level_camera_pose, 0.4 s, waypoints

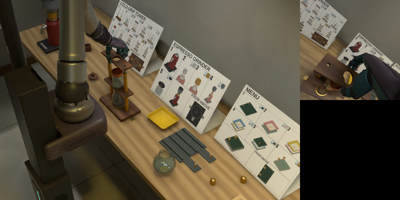R -157 1072 1541, 0 100 0, 81 0 58, 53, tips 15 10 124, 24 78 126, 7 78 125, -10 43 56, -22 41 51. Base. Camera 1377, 0 65 76, 100 0 0
R461768635500600500581500558053t500500500i500500500m500500500r500500500l500500500 B500500500

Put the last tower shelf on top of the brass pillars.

R461770635502600500582499558038t501522497i499489498m500489497r500499500
